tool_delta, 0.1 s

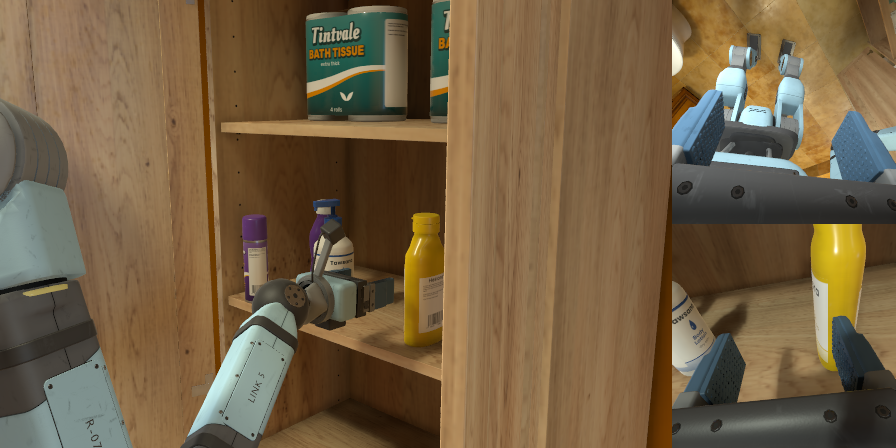R 42 280 948, 69 5 73, 73 0 -69, 76. L -550 68 938, 0 100 0, 100 0 1, 94. Camera 378, 0 19 98, 100 1 0

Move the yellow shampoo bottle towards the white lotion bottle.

R502535493497500500500 L500500500
